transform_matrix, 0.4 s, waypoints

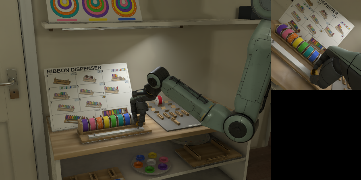R 567 105 60, 3 -1 -100, 97 -22 3, 11, tips 19 35 148, 21 74 150, 8 54 76, -13 51 67. Base. Camera -320 851 542, 74 -61 -28, -64 -77 0
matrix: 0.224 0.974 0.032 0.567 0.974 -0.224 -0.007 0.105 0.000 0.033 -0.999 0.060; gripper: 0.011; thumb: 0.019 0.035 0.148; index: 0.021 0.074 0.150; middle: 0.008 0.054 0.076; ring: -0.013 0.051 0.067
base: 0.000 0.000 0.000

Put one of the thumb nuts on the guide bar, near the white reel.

matrix: 0.224 0.974 0.033 0.568 0.975 -0.223 -0.011 0.104 -0.003 0.035 -0.999 0.058; gripper: 0.000; thumb: 0.020 0.044 0.146; index: 0.022 0.064 0.147; ring: -0.013 0.051 0.068
base: 0.000 0.000 -0.001
